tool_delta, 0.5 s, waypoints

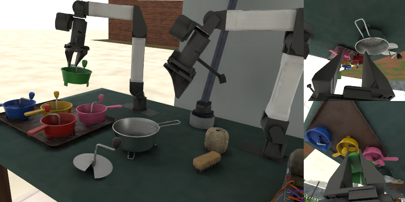R -339 209 1066, -9 95 -30, 87 22 44, 22. L 106 223 788, -47 88 11, -23 0 -97, 46. Camera 402, 2 31 95, 100 -6 0

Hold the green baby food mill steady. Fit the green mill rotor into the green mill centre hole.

R605469510502505523490 L500500500500500500500
